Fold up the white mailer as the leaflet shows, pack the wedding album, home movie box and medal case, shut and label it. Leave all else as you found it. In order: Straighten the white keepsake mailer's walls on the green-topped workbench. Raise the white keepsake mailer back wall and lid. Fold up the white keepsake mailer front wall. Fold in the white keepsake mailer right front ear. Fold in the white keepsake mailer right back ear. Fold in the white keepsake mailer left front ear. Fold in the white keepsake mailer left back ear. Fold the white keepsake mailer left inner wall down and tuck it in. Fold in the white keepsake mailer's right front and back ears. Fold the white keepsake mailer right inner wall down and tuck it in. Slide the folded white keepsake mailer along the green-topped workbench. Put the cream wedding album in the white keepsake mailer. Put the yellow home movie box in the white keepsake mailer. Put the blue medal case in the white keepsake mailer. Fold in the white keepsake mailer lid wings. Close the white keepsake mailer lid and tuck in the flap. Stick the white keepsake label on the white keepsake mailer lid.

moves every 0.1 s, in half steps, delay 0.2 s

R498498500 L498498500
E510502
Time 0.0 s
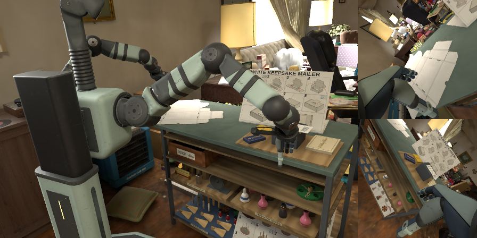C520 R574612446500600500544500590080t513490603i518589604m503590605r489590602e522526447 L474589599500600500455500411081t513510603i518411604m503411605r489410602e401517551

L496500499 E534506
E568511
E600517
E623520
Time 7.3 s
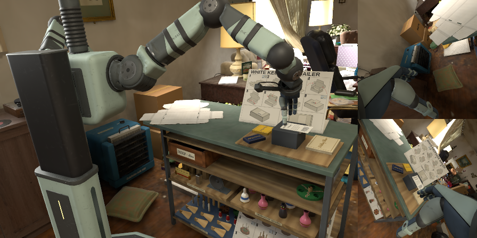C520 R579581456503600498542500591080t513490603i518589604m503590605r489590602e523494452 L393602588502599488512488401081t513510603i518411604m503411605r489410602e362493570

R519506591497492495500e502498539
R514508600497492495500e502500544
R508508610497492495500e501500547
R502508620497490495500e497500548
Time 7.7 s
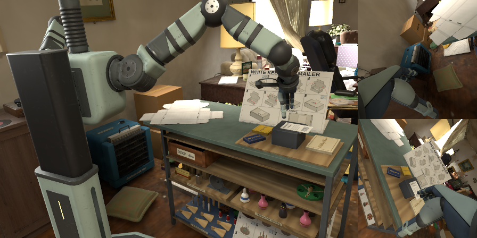C520 R584582474506600497537501593080t513490603i518589604m503590605r489590602e523494459 L393602588502599488512488401081t513510603i518411604m503411605r489410602e362493571

R494510626497490495500e497502548
R486510632497488495500e495504552
R474510636498488496500e493506553
R460512639498488496500e491506554
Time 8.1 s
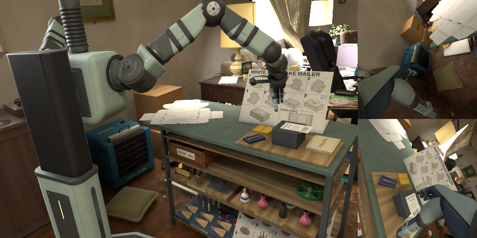C520 R586584499510599495531502595080t513490603i518589604m503590605r489590602e523494469 L392603588502599488512488401081t513510603i518411604m503411605r489410602e362493571

R447512640498488496500e489506555
R435514638497488499500e489510555
R423514632498488501500e487512554
R411514627498488501500e487514554
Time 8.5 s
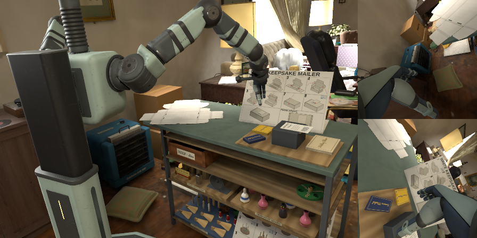C520 R576588533513599494521504598080t513490603i518589604m503590605r489590602e521495481 L393602588502599488512488401081t513510603i518411604m503411605r489410602e362493570

R400512622498486501500e484514553
R391512613499486503500e483516551
R384510603497488504500e482518549
R380510591497488504500e481518547
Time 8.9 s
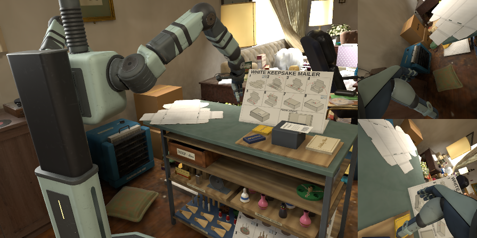C520 R557591560512599493511506599080t513490603i518589604m503590605r489590602e518497492 L392603588502599488512488401081t513510603i518411604m503411605r489410602e362493570

R381506579498488505500e480518546
R382504568498488505500e481520543
R385500557498490505500e483520538
R387500547496490506500e482520536
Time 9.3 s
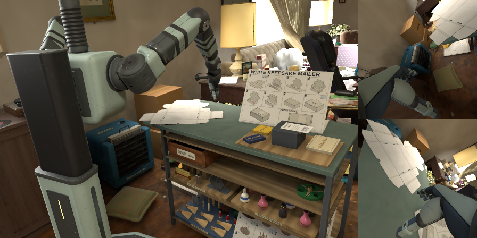C520 R535593577510599492504508600080t513490603i518589604m503590605r489590602e514500501 L392603588502599488512488401081t513510603i518411604m503411605r489410602e362493570

R394496537496490506500e482518531
R405494529498492505500e483516529
R412494521498492505500e485516523
R423492516498492505500e487516522
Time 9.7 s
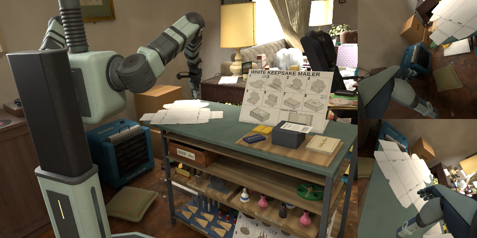C520 R508593589506599490495511599080t513490603i518589604m503590605r489590602e510504508 L392603588502599488512488401081t513510603i518411604m503411605r489410602e362493570

R436490512498494505500e488512517
R448490508e489508514
R457492504499496503500e491508513
R470492502499496503500e494506510
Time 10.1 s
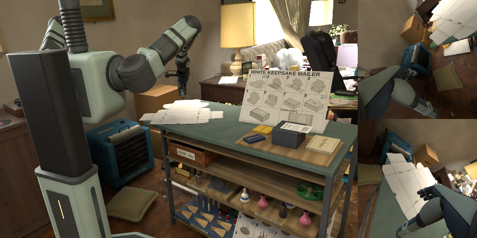C520 R493591592503599488490512599080t513490603i518589604m503590605r489590602e507506512 L392603588502599488512488401081t513510603i518411604m503411605r489410602e362493570

R482496500e495506507
hold
hold
hold
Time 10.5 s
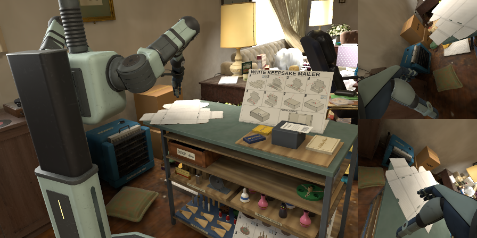C520 R487590593502599488488512599080t513490603i518589604m503590605r489590602e506507514 L392603588502599488512488401081t513510603i518411604m503411605r489410602e362493570

R501498497
hold
hold
R500496496
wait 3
B501500499
